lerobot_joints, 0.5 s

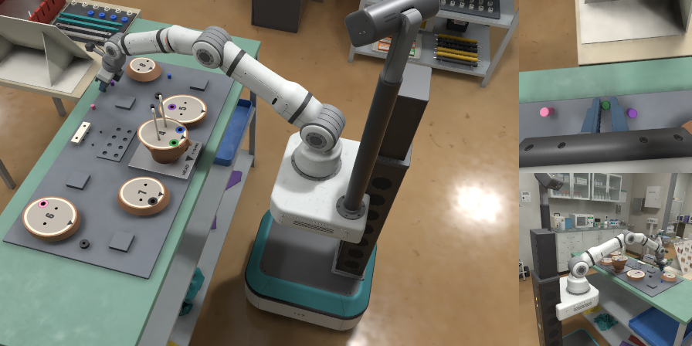R joints 9 59 55 7 39 -14, 867 -112 36, 45 0 -89, 1 -100 0, 13. Torso joints 415. Base. Camera 4 1051 1293, 14 -59 -79, -96 -26 3
{"j1.pos": 9.1, "j2.pos": 59.5, "j3.pos": 55.1, "j4.pos": 6.8, "j5.pos": 39.5, "j6.pos": -14.0, "grip.pos": 12, "t1.pos": 414.8, "forward.pos": 0.0, "left.pos": 0.0, "turn_left.pos": 0.0}

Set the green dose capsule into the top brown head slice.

{"j1.pos": 9.1, "j2.pos": 55.1, "j3.pos": 57.5, "j4.pos": 6.4, "j5.pos": 41.4, "j6.pos": -13.6, "grip.pos": 9, "t1.pos": 414.8, "forward.pos": 0.0, "left.pos": 0.0, "turn_left.pos": 0.0}
